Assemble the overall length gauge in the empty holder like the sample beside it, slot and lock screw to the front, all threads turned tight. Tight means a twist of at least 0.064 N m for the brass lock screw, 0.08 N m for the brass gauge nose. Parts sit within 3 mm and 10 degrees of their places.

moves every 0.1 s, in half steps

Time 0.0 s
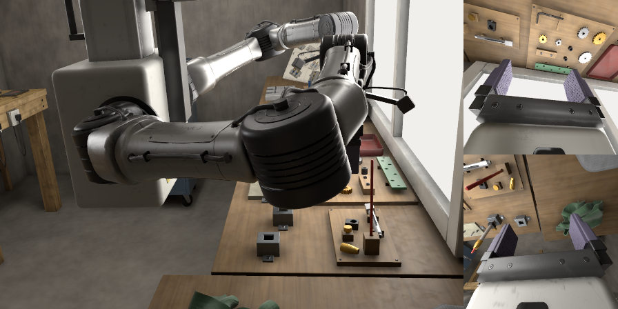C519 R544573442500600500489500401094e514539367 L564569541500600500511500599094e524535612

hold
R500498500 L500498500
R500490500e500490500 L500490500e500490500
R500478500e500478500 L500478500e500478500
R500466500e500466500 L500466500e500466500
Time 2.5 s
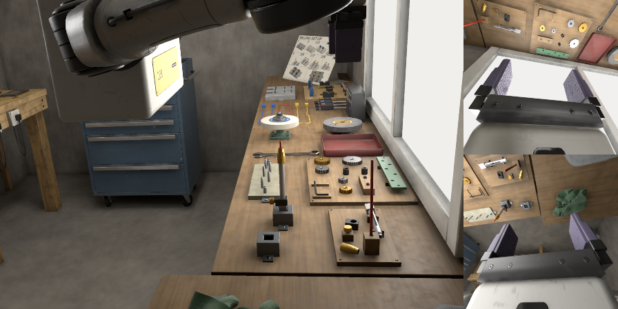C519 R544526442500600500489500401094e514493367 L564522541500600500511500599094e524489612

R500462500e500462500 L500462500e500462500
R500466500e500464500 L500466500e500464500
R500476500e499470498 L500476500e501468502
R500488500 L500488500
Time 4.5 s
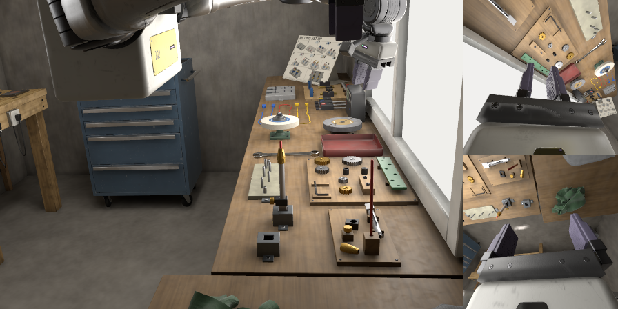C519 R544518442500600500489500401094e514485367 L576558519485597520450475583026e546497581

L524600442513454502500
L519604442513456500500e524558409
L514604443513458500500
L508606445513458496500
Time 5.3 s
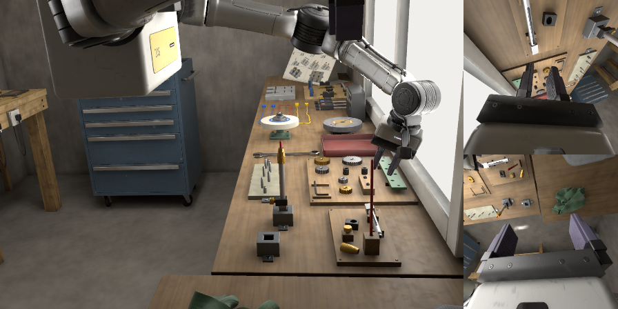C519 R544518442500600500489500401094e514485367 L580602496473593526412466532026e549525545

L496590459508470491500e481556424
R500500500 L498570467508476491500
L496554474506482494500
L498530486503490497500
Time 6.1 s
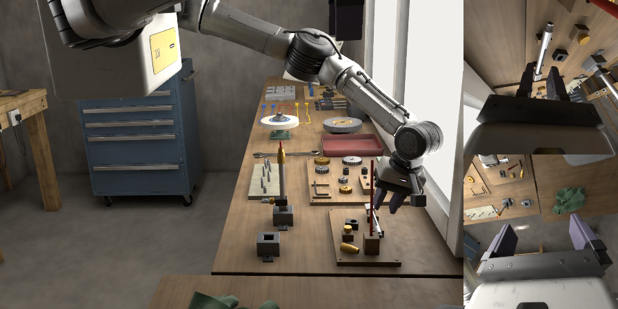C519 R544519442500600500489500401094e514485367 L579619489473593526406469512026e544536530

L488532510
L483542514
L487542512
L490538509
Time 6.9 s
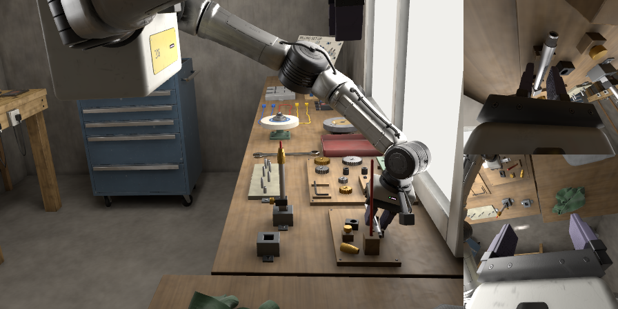C519 R544518442500600500489500401094e514485367 L575631492473593526406469512026e541544530

L500498500500500500481
hold
hold
hold
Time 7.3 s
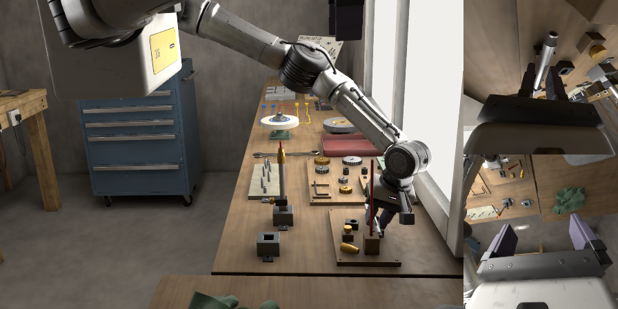C519 R544518442500600500489500401094e514485367 L575631492473593526406469512018e541543530

hold
hold
hold
hold
L500476500
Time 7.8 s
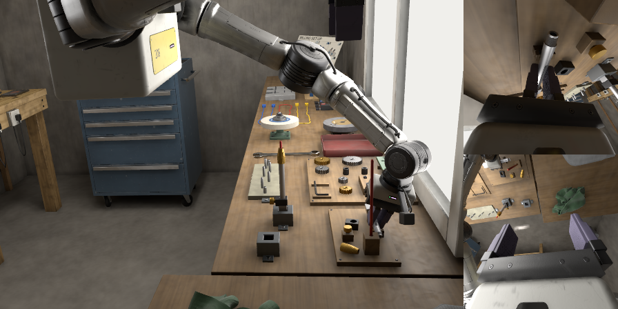C519 R544519442500600500489500401094e514485367 L575630492473593526406469512013e541543530

L497450499498498501500
L491428499490496501500e532446563
L482418497478492505500e532442582
L470410497466486511500
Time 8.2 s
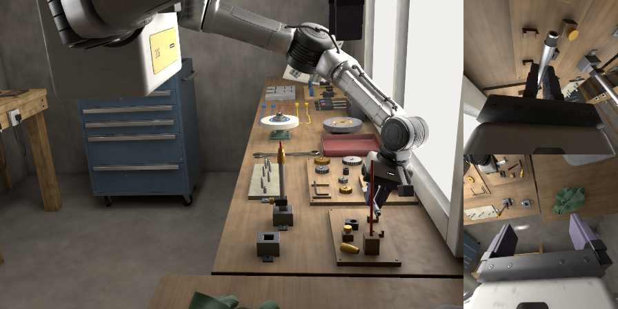C519 R544518442500600500489500401094e514485367 L572615491471594515406469512013e546534542

L458406494454482514500
L450412493448478514500
L449418491444478515500
L449424491442478516500e470508612
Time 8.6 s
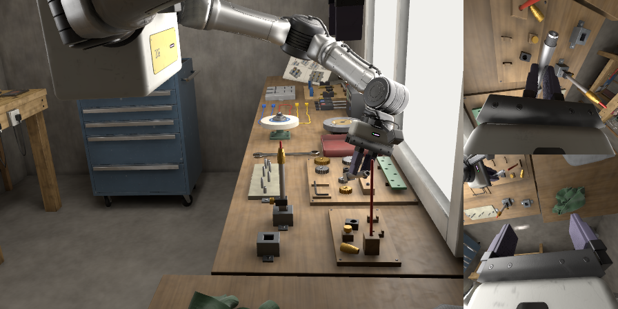C519 R544519442500600500489500401094e514485367 L563598490462589476407464510013e546529567

L449428491442476514500e462514606
L447430491441474512500e452522601
L447434491440474510500e445530593
L449436491442474508500
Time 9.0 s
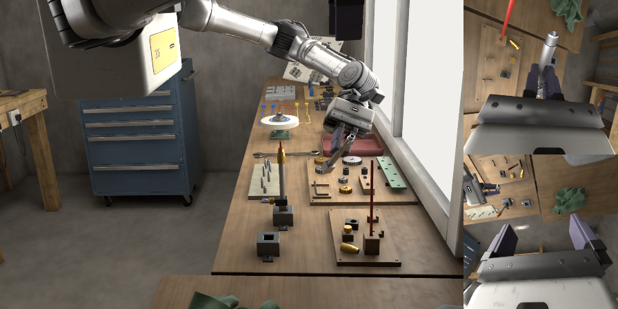C519 R544519442500600500489500401094e514485367 L552583488464568436408461510013e537533588

L447440491443472505500
L447442491444470501500
L447444491444468496500
L447448491445466492500
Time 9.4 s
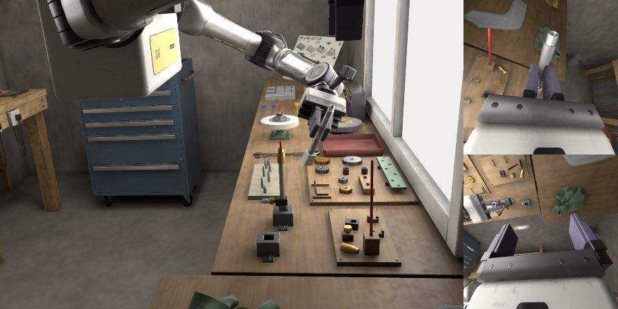C519 R544518442500600500489500401094e514485367 L541571486482537409407465504013e523541603

L445454492446464489500
L445460492450462486500
L445466492453458483500
L445480492461456483500
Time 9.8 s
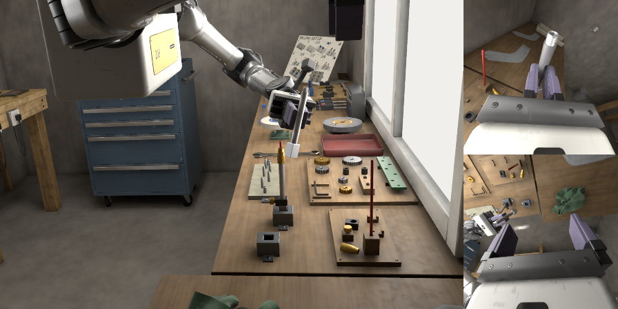C519 R544518442500600500489500401094e514485367 L530563485511504401404474488013e506553609

L445496492468454485500e398582488
L451516490479452488500e414570479
L457540488491452490500e433560473
L462566487505452494500e445554465
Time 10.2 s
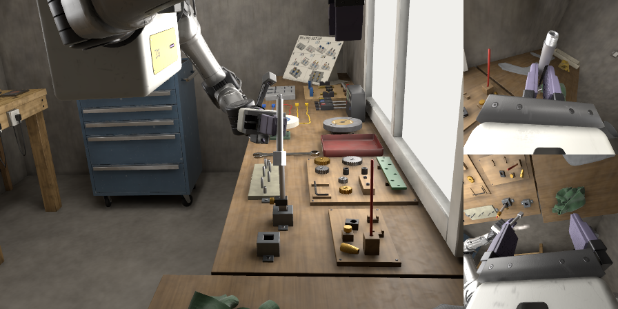C519 R544519442500600500489500401094e514485367 L520568483543490410411479459013e488567606

L464588486516452497500
L468604485528456502500
L476614484533458506500
L484610488534464508500
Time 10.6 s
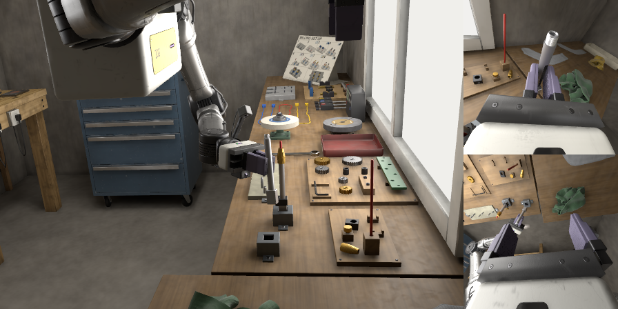C519 R544518442500600500489500401094e514485367 L514590480569507428429489430013e476579596

L486598490532470509500
L489580493528478508500
L492560494521484508500e484520467
L497534497512490505500
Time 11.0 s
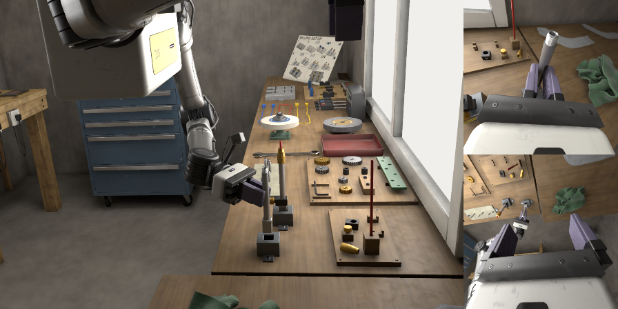C519 R544519442500600500489500401094e514485367 L512605479578523442440499420013e469585587

hold
hold
L501500502
hold
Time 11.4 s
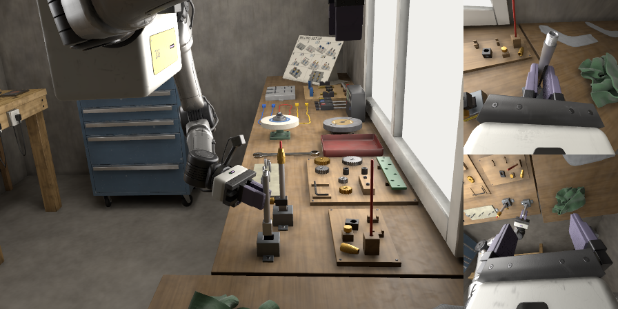C519 R544518442500600500489500401094e514485367 L512606479579523443441500419013e469586586

hold
L500502500
L503508501
L503510501502498499500
L502510499
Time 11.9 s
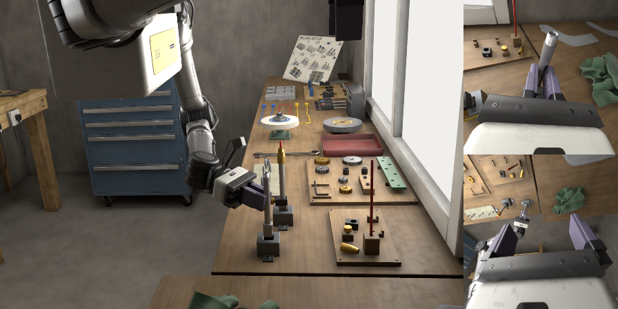C519 R544518442500600500489500401094e514485367 L512607479579523443442500419013e469586586

L499510498
L500512500
L500510500
L500510500
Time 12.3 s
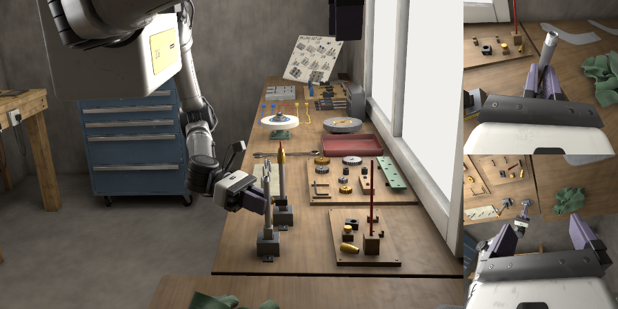C519 R544518442500600500489500401094e514485367 L512609479579524444442500419013e468586585

L500510500
L500510500
L500510500
L500510500
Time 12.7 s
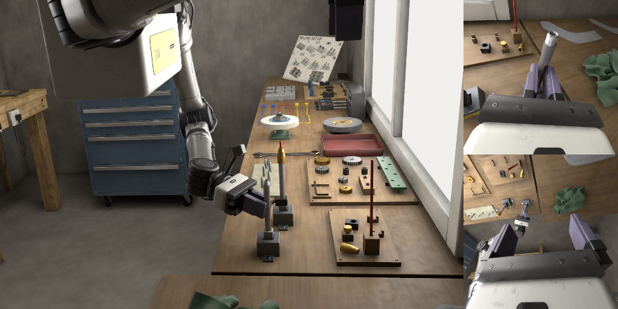C519 R544518442500600500489500401094e514485367 L512612479579524444442500419013e468586585

hold
L500502500
hold
hold
L500502500500500500512
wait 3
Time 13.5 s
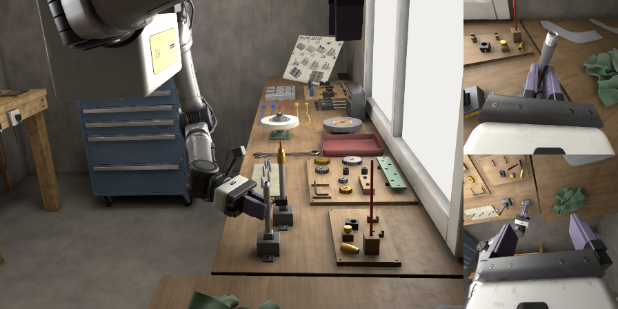C519 R544519442500600500489500401094e514485367 L512612479579523444442500419013e468586585

hold
hold
hold
hold
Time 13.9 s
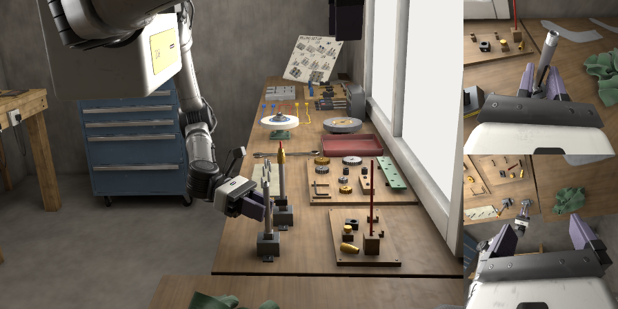C519 R544518442500600500489500401094e514485367 L512613479579523444442500419025e468586585

hold
hold
hold
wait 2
L481494514
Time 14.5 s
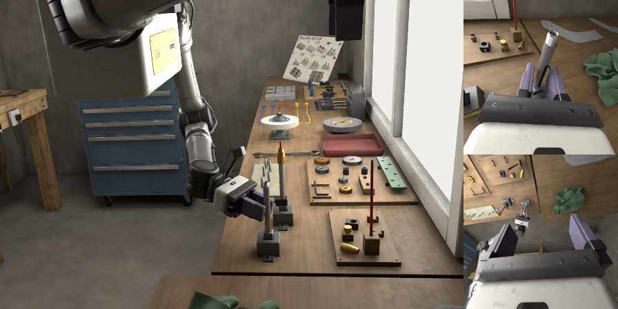C519 R544518442500600500489500401094e514485367 L512612479579523444442500419025e468586585

L461486529
L449480537500504500500
L454470535501508496500e489476545
L471456528503514491500e509472548
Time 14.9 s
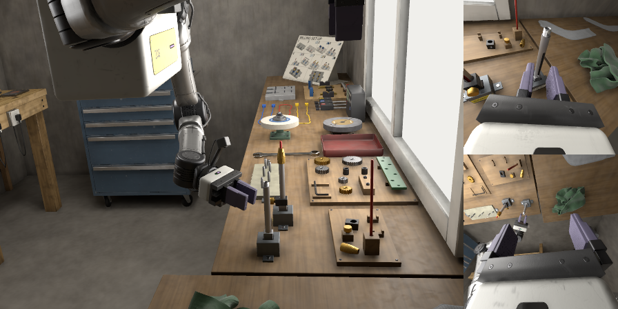C519 R544518442500600500489500401094e514485367 L502607486577522441439502421025e463583592

L489444518506522486511
L514428504508532479500
L533416492509538474500
L551408482510542472500
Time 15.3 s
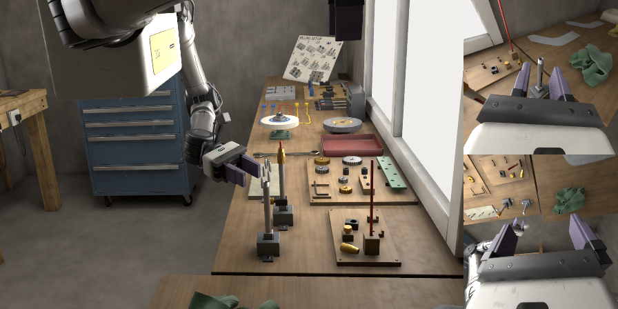C519 R544519442500600500489500401094e514485367 L506592486564516425424517438036e473576601

L560408477510546472500
L564412476512548471500e638432518
L566420477512550471500e644414512
L565432480514550471500
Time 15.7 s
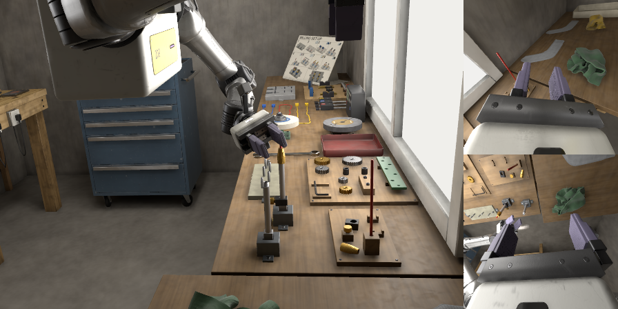C519 R544518442500600500489500401094e514485367 L519574481538512408413538469036e500563605

L564444484514552472500
L562458489516554472500
L559472494519554473500
L553488502519554475500
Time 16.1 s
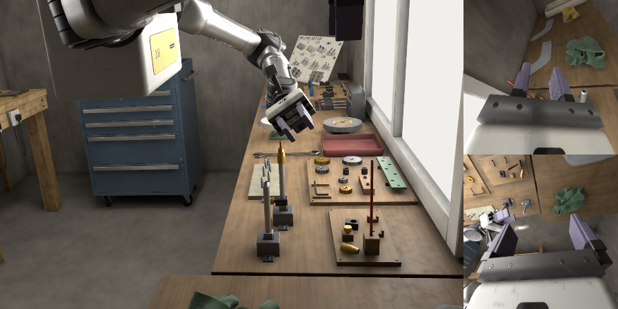C519 R544519442500600500489500401094e514485367 L532567479504520402418557508036e522540604

L550504507522554476500e550438480
L546524513524554476500e536466474
L543538516526554477500e537474465
L543548518528554481500e542476453
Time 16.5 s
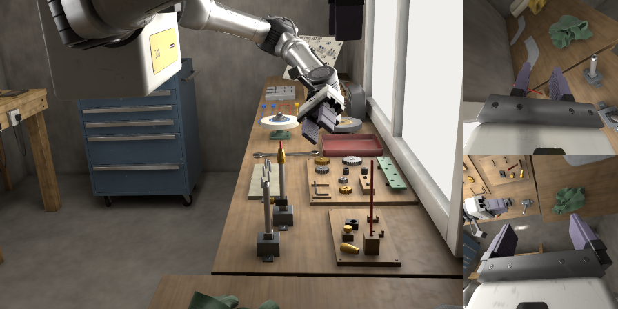C519 R544519442500600500489500401094e514485367 L541572482472538412439564547036e531530599

L543558518530552482500e546482440
L541566519533552484500e548482431
L541574519535550485500e548482420
L543578518538548486500
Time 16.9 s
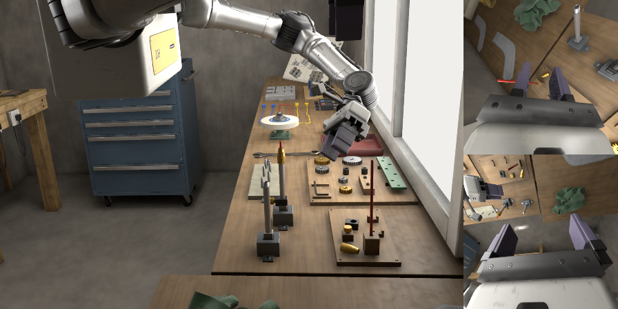C519 R544518442500600500489500401094e514485367 L550586486450560438469554578036e541527585

L545582515540548488500
L545584515541546489500
L545588515541546489500
L545590515543544489500
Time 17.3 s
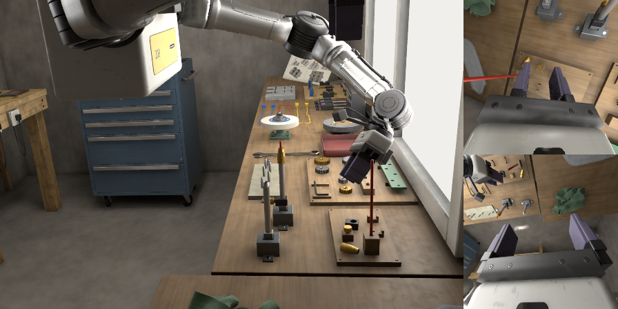C519 R544518442500600500489500401094e514485367 L560604490440577477502530595036e547528563

L544590514541542489500e503526363
L537578511537536491500
L532564509531530490500
L523550507523522493500
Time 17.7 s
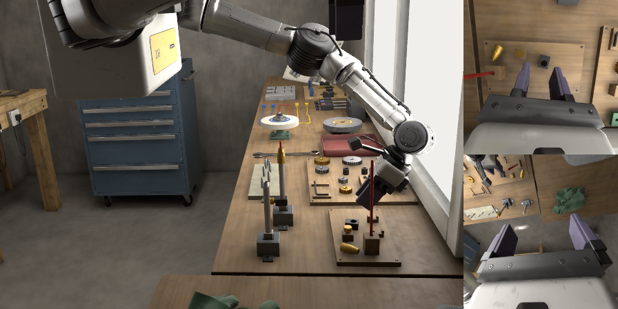C519 R544518442500600500489500401094e514485367 L568618492444582510526506596036e546534537

L516538505517516495500
L508522504510510497500
hold
hold
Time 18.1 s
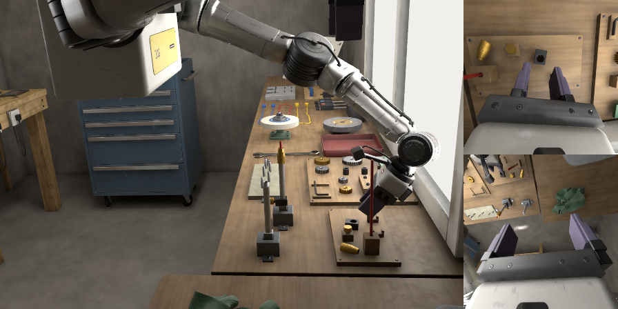C519 R544518442500600500489500401094e514485367 L570622492446582518532500595036e543539528

hold
L490514501
L482526503
L475536508
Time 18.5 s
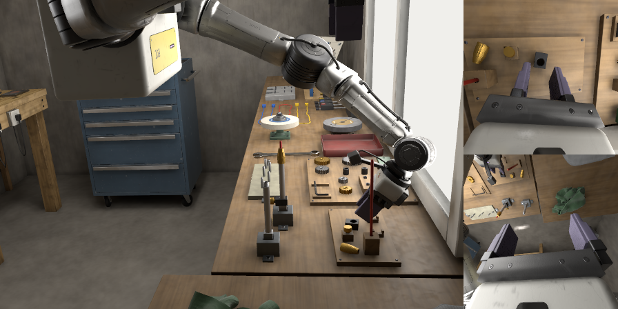C519 R544519442500600500489500401094e514485367 L567625493446582518532500595036e542540528

L477534507
L479530507
L485522505
L492512502
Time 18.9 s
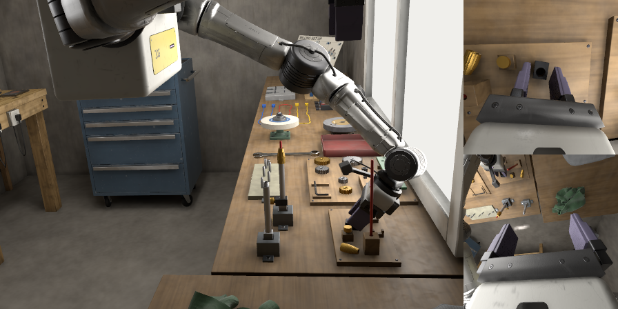C519 R544518442500600500489500401094e514485367 L563631494446582518532500595036e541543530

L496504501
hold
L500500500500500500477
hold
L500500500
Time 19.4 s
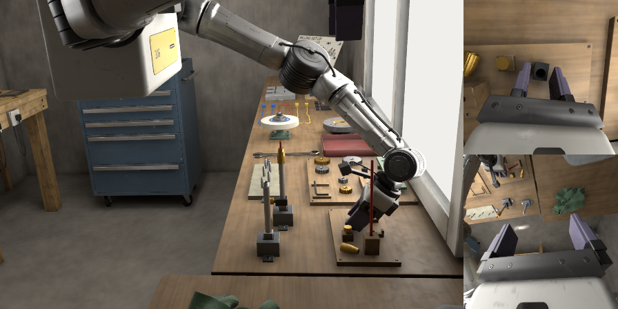C519 R544518442500600500489500401094e514485367 L563631494446582518532500595036e541544530

hold
hold
hold
hold
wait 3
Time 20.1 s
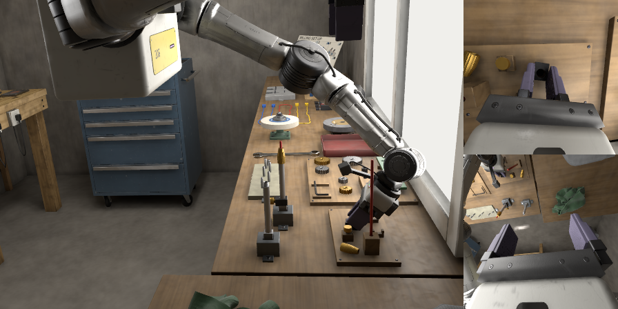C519 R544518442500600500489500401094e514485367 L563631494446582518532500595023e541544530

L500480500
L498458501e523460528
L490438501502498499500e532442542
L474428498503496501500e533436551
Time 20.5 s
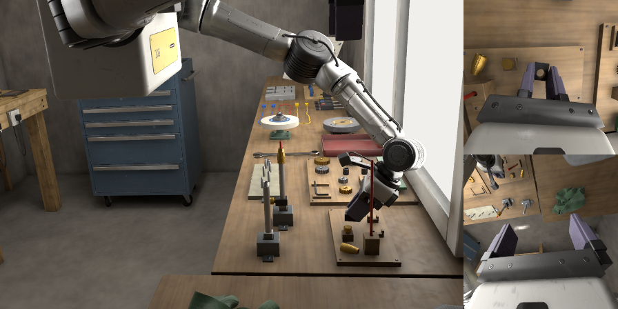C519 R544518442500600500489500401094e514485367 L562624494446582519532499595023e545537536

L450420495503492503500e530432558
L432414492505490503500
L417414488505490503500
L409418482505490503500
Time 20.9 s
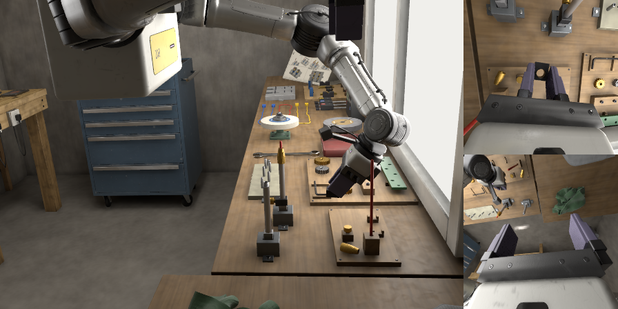C519 R544518442500600500489500401094e514485367 L550607493445581518526497596023e550523547

L405422477503488503500e510446526
L407426470499488504500e509448514
L407430464497490503500e506462505
L408440460494492502500e504472499
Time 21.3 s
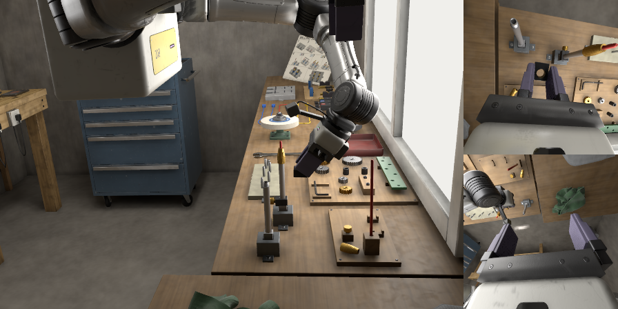C519 R544519442500600500489500401094e514485367 L530591487442581514519497598023e552512551

L414460460494492500500e503480489
L426484464496494499500
L441508472497496499500
L458522480
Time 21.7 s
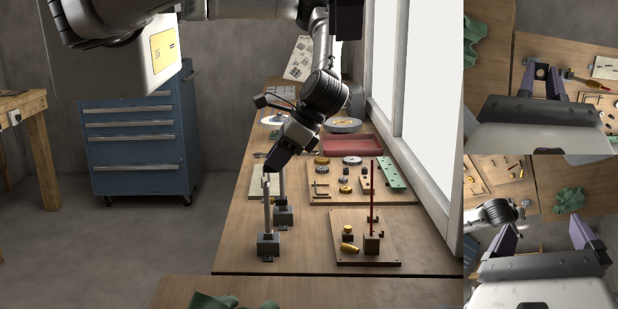C519 R544518442500600500489500401094e514485367 L515587480443581509515500599023e552510547

L478518490
L492508496
hold
L500500500
